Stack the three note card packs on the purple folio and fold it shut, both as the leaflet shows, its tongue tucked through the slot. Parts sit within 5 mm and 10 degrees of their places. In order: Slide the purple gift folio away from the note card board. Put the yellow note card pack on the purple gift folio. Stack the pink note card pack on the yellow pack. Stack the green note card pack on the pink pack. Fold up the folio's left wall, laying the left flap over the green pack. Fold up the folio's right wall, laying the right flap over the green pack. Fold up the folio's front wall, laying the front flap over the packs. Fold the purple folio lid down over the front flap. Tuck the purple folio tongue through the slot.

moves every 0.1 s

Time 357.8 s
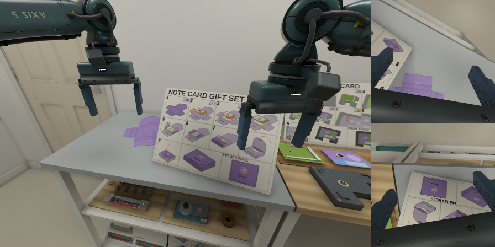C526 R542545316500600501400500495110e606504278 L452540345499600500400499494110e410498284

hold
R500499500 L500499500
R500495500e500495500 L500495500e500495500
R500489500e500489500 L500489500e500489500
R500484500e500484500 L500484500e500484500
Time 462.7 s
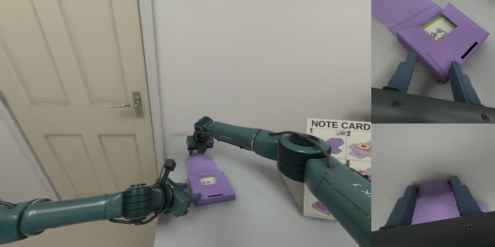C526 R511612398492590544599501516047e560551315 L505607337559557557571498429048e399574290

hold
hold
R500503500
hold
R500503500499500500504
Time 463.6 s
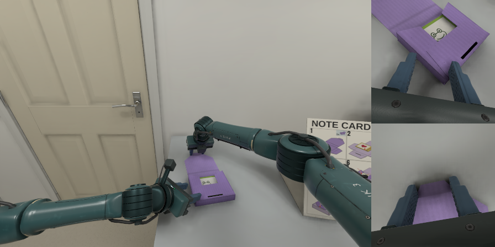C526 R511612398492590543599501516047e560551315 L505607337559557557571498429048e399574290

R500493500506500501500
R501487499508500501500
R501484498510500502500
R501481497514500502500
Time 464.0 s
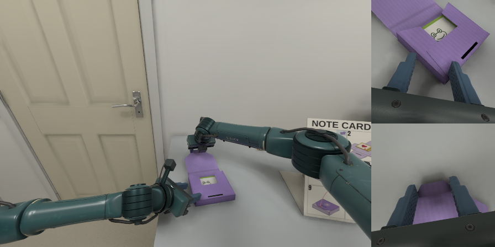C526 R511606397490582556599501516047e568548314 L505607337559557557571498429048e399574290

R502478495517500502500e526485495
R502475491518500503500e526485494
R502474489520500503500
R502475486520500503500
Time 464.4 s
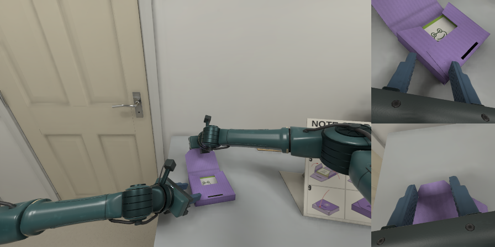C526 R512596393487562577599501516047e579543311 L505607337559557557571498429048e399574290

R502476484519500503500
R502477483515500503500
R502479482511500502500
R503481481508500501500
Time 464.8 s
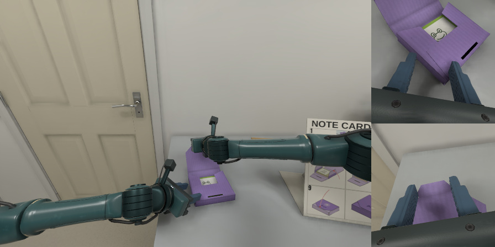C526 R513586385484544589599501517047e588544308 L505607337559557557571498429048e399574290

R503484481507501501500e512495494
R503488485505501501500e508496496
R502494492503501501500
R500504505
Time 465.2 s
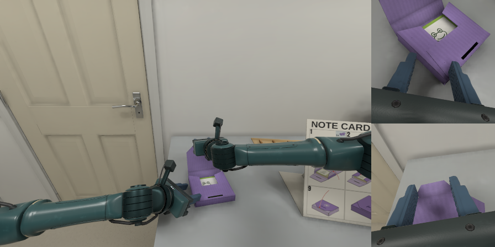C526 R515582380484537591599501516047e592544306 L505607337559557557571498429048e399574290

R497513516499500500500
R495521523498500499500
R495526524498500499500e483510508
R496530522497501499500e480501509
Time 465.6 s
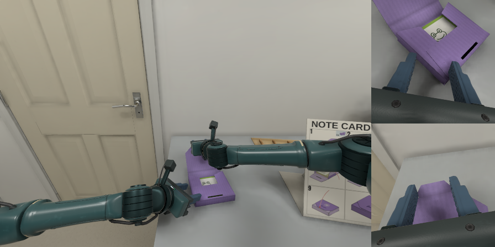C526 R513591390484539591599502517047e587547308 L505607337559557557571498429048e399574290

R496532519497501499500e476492511
R497532514497500499500e471482510
R498531510e465476510
R498528506498500499500e463476508
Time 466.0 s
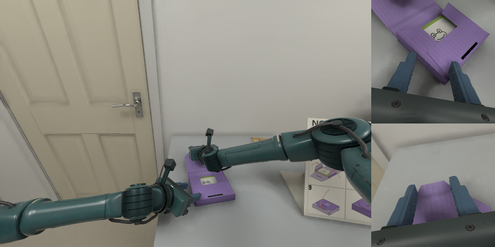C526 R511604396484542589599502517047e576541312 L505607337559557557571498429048e399574290

R500521503498501499500e463475505
R501512501498501499500e474482502
R501503500
R502492499496501499500e502490498
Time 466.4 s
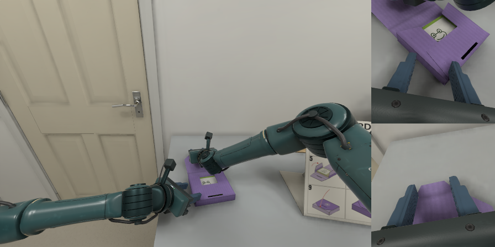C526 R511607397485544588599501516047e565534313 L505606337559557557571498429048e399574290

R501484497493500498500e507483496
R501479496492500498500e509481495
R501482495494500499500e508486496
R501489497496500499500e505491497
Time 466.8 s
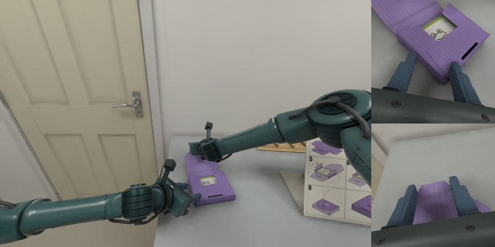C526 R512599395486553583599501516047e569528312 L505607337559557557570498429048e399574290

Re501497499
hold
hold
R500500501500500500511
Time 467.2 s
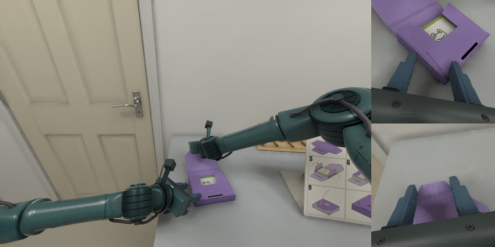C526 R512599395486554583599501516047e569527311 L505606337559557557570498429048e399574290

hold
hold
hold
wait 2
R502495502494501500500e500493498
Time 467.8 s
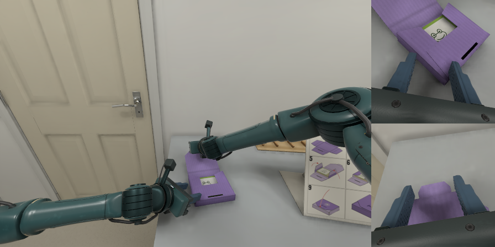C526 R512598395486554583599501516058e569526311 L505606337559557557570498429048e399574290

R504489504488503501500e499488497
R508490511485504501500e497493499
R511498518483503501500e497506502
R509507519483502501500e496520506
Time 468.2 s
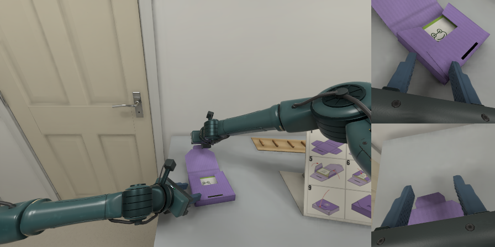C526 R515595399489570571599505511058e568525311 L505607337559557557570498429048e399574290

R506516514484502500500e491528508
R503521509487501499500
R500521506490500499500
R500514504493500500500
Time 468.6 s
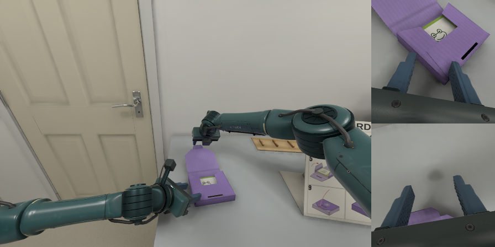C526 R517603404490582556599507508058e563536314 L505607337559557557570498429048e399574290

R500507502
R500501501
hold
R500500500500500499480
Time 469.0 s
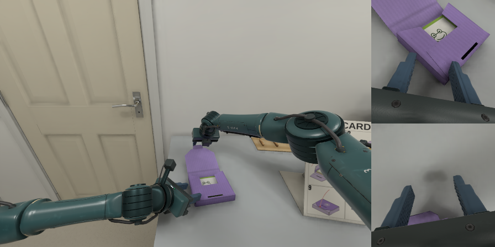C526 R517604405490584554599507508058e562538314 L505607337559557557570498429048e399574290

R501501499
R501502496
R501501495
R501498496
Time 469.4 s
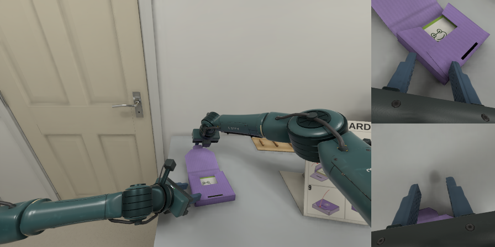C526 R517604403490584554599507508038e563537314 L505607337559557557570498429048e399574290

R501497495
R501497494
R501498493
R502498492
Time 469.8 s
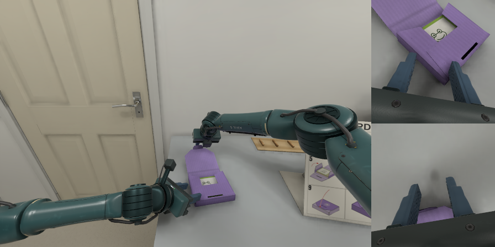C526 R517603401490584554599506508038e565534314 L505607337559557557570498429048e399574290

R501499493
R501501494
R501502495
R501502495
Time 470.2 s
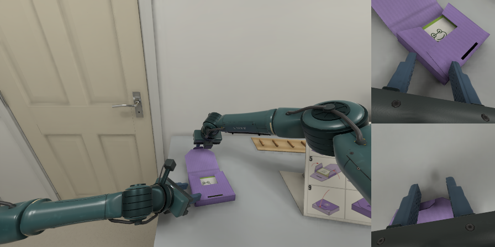C526 R518603398490584554599507508038e568532313 L505607337559557557570498429048e399574290

R501498495
R501492495
R502486492499500500500
R502481489498500500500
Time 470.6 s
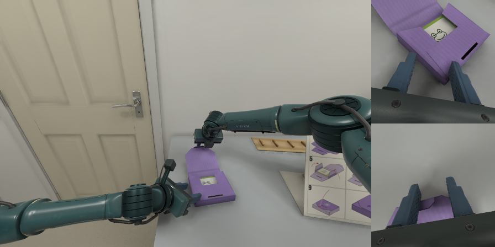C526 R518599395490584554599507508038e570529312 L505607337559557557570498429048e399574290

R503478484496500500500
R503477480494500499500
R504477475492500498500
R505478471492500498500
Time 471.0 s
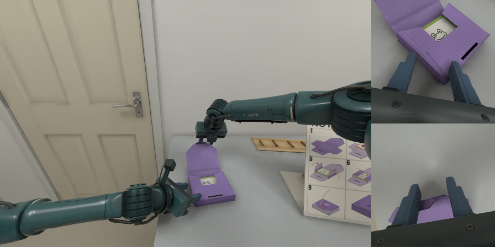C526 R520589387492588547600506507038e575522309 L505607337559557557570498429048e399574290

R506481467491500499500e514480488
R506484464491500499500
R507489462491500499500
R507494460490500498500
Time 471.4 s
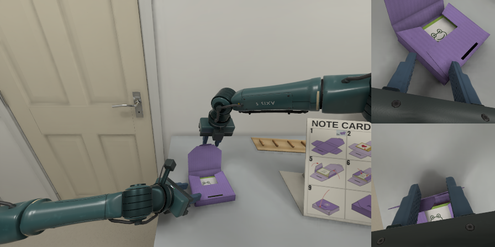C526 R522582371493593535600505506038e582514303 L505607337559557557570498429048e399574290

R506500460490499498500
R505505462490500499500
R506509466492505500500
R505511471495512502500
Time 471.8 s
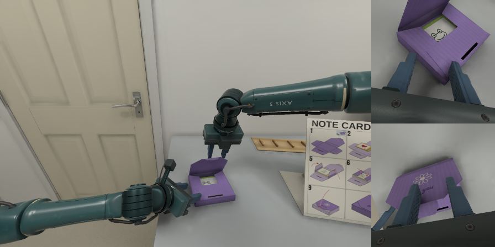C526 R525584354495597523600504503038e587512300 L505607337559557557570498429048e399574290

R503513474496521504500e506494494
R502514475496529505500
R500514478496533506500
R499514483496534506500
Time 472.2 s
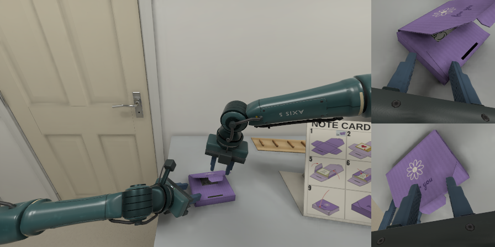C526 R526590344496598519593511465038e589510298 L505607337559557557570498429048e399574290

R498513486495535505500e501507503
R497511486495535505500e500508504
R495510488495535505500e497503503
R494509489496536504500e492498503
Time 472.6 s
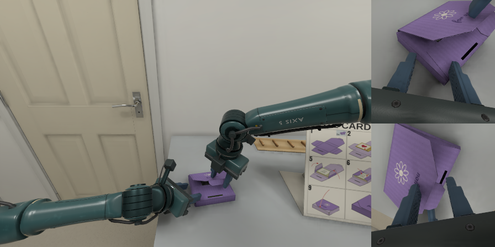C526 R525594338496599514562513423038e589512299 L505607337559557557570498429048e399574290

R493509491496536504500e490497503
R493508492497536504500
R495506495498526502500
R497503498498512501500
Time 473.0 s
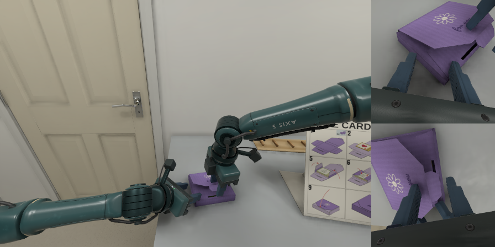C526 R522597334497599511518511402038e585510300 L505606337559557557570498429048e399574290

R499501500
hold
hold
R502506501493500499500
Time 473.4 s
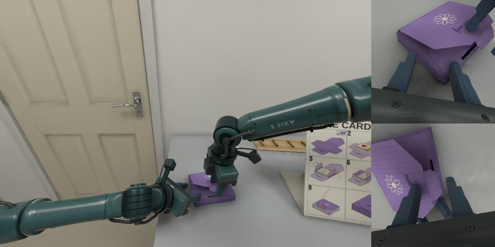C526 R522597334497599510516510402038e585511300 L505606337559557557570498429048e399574290

R503510502486500498500
R501510505
R499507506499500499500
R499505506506500500500
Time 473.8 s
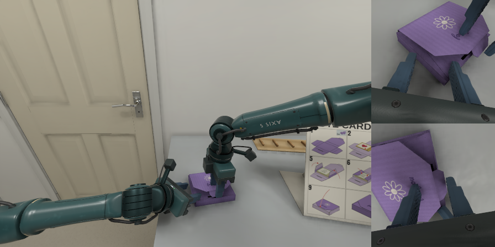C526 R522601336499600498516498401038e582515303 L505606337559557557570498429048e399574290

R499505507509500502500
R499505507510500502500
R499505506510500502500
R499504505509500501500
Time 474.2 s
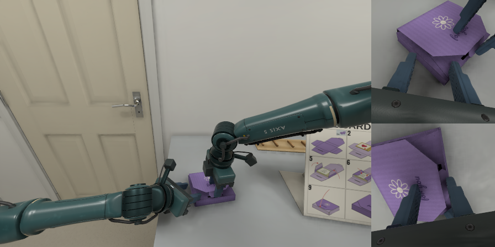C526 R522603338497599510516511402038e583514302 L505606337559557557570498429048e399574290

R500504504507500501500e503500499
R500503503505500501500e505504500
R499502502503500501500e506506501
Re504505501
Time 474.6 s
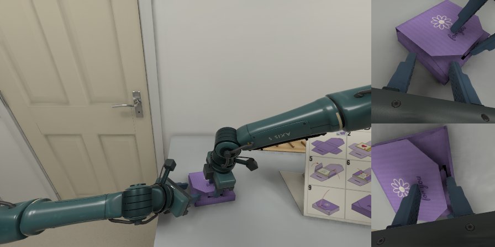C526 R521604339495598520516521403038e585515302 L505607337559557557571498429048e399574290

R500501500501500500500
R500501500
hold
hold
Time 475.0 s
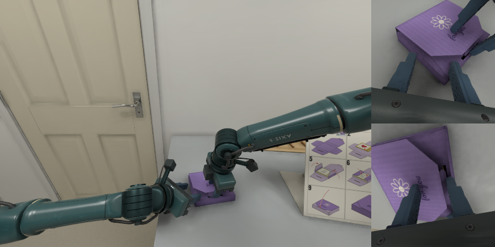C526 R522605339496598521516521404038e585515302 L505607337559557557571498429048e399574290

R500500501
R500501502
R500502501501500500500
R500503501502500500500e503506501
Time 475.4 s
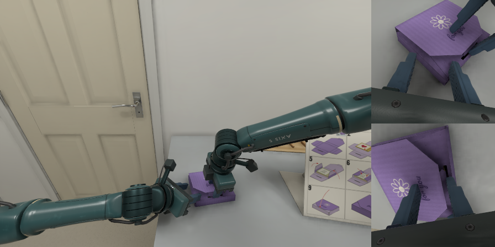C526 R522605340496597522516522404038e585516302 L505607337559557557571498429048e399574290

R500503500e505508501
R500503500499500500500e504509502
R500503501494500499500
R500503501490500499500
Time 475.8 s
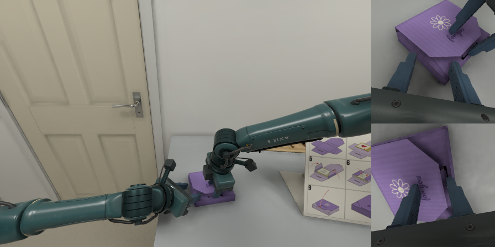C526 R521606340496598517516518403038e586519303 L505607337559557557571498429048e399574290

R500503500489500499500
R500502499489500499500
R500501499493500499500
hold
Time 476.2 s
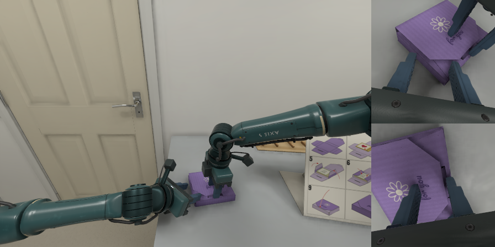C526 R521606339498600505516505401038e584522305 L505607337559557557570498429048e399574290

hold
R501500497501500500500
R501499495502500500500
R501500494503500500500
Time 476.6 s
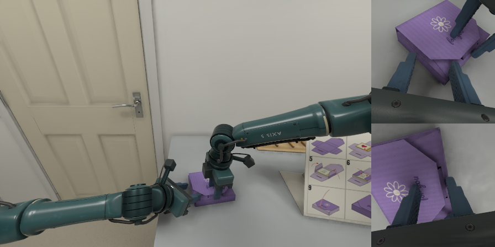C526 R522606338498600507516507402038e585521305 L505607337559557557570498429048e399574290

R501502494504500501500 L500504500
R502504495506500501500 L500503500
R502505496506500501500 L500501500500500501500
R500505497505500501500 L498498498
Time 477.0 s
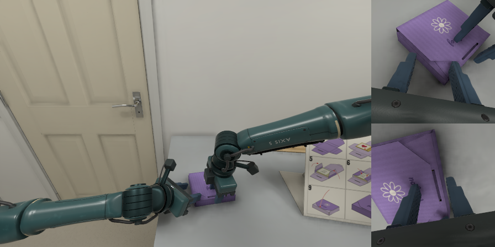C526 R522607336496599515516516403038e587520303 L505607337559557557571498429048e399574290

R500505498 L495493495
L491485491
L487480487
R500504498499500500500 L483476483
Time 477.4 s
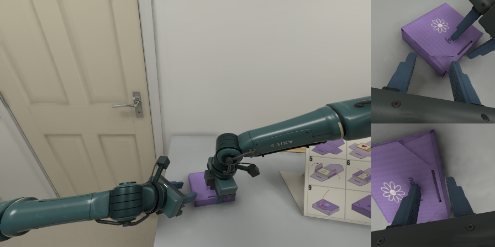C526 R522608336496598518516518403038e587519303 L500600332559557557571499429048e395571288

L482473481e481481491
L483475483e481480491
L486479487
L493488492
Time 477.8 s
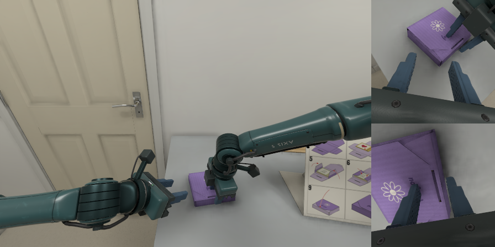C526 R522608336496598518516519403038e588519303 L493590326559557558571499429048e387564284

L498496497
hold
hold
R500491497499500500532 L501500501500500500522
R500477494
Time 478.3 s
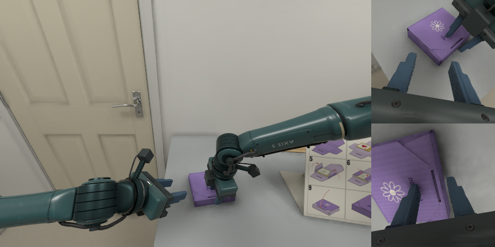C526 R522607335496598518516518403040e588519302 L493589325559557557571499429048e387563284

R501463492 L500500500
R502457490e509478484
R502463491
R501472493
